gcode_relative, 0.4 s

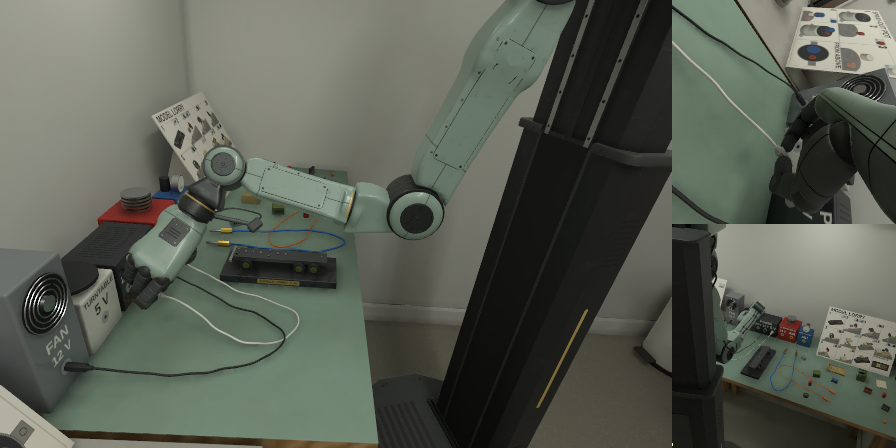R 658 -65 814, 41 -22 -89, 47 88 0, 0, tips 22 42 129, 25 68 131, 8 53 79, -13 49 71. Base. Camera 524 531 1263, -28 -85 -46, -96 27 9

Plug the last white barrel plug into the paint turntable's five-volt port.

G91 G1 X-17.7 Y19.2 Z11.2 A-0.8 B1.8 C10.2 S0.0
M100 (thumb) 0.0 2.1 -0.2
M100 (index) 0.4 -2.0 -1.6
M100 (middle) 0.0 1.0 -0.3
M100 (ring) 0.0 1.1 -2.0
